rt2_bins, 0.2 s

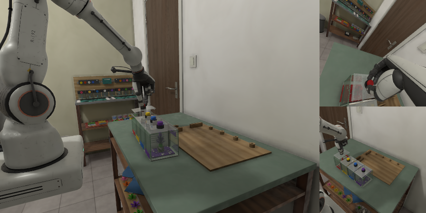R 511 343 181, 8 1 -100, 53 85 5, 12, tips 22 49 176, 35 83 178, 8 81 177, -15 61 79, -31 59 72. Base. Camera 229 -618 353, 37 91 -19, 92 -38 -4

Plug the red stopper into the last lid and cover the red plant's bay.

0 128 128 126 128 128 128 255 128 128 128 128 128 128 128 128 128 128 128 128 128 128 128 128 128 128
